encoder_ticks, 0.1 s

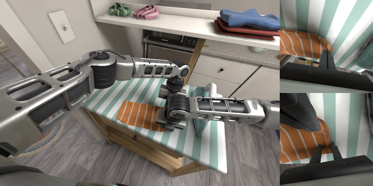R joints 67 32 -98 116 56 -81 96, 344 -80 874, 12 0 -99, -12 -99 -2, 31. L joints 80 -9 -102 54 102 -86 -128, 413 -78 913, -29 5 -96, -17 -98 0, 1. Torso joints 485. Base. Head 9 49. Camera 117 12 1356, 65 10 -75, 15 -99 0
2806,2413,938,3372,2686,1124,3137,31,2955,1944,891,2663,3204,1069,595,1,485,0,0,2048,2146,2601

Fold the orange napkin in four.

2803,2404,935,3366,2682,1122,3141,24,2955,1944,891,2662,3204,1068,595,0,485,0,0,2048,2147,2600
